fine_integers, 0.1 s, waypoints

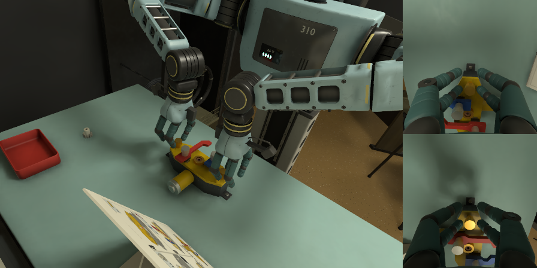R 398 -136 76, 0 -9 -100, -100 -5 0, 25, tips 19 -21 131, 19 21 131, -19 21 131, -19 -21 131. L 398 56 77, -1 8 -100, 100 5 -1, 26, tips 19 21 131, 19 -21 131, -19 -22 131, -19 21 131. Base. Camera 796 229 524, -65 -45 -62, -64 76 12
39782,-13592,7645,22284,-21263,936,2535,1857,-2091,13116,1857,2064,13097,-1857,2143,13105,-1857,-2082,13095,39804,5589,7713,-21208,-22240,-785,2578,1857,2081,13078,1857,-2117,13070,-1857,-2150,13104,-1857,2080,13072,0,0,0

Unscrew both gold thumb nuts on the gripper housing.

39131,-13511,7688,17853,-24986,718,2536,1857,-2079,13115,1857,2057,13102,-1857,2147,13107,-1857,-2105,13098,40453,5520,7680,-25112,-17990,-999,2570,1857,2056,13081,1857,-2123,13064,-1857,-2171,13109,-1857,2143,13071,50,25,0
